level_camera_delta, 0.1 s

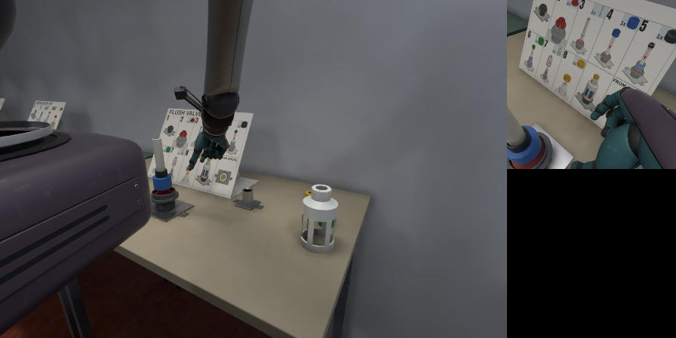R -161 206 681, -48 87 7, 20 4 98, 41, tips 15 8 124, 15 85 126, 7 44 74, -10 41 66, -21 39 60. Base. Camera 1204, 0 32 95, 100 0 0

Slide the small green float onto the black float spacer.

R547502511501497499501t500500500i500500500m499500499l500500500 B500500500
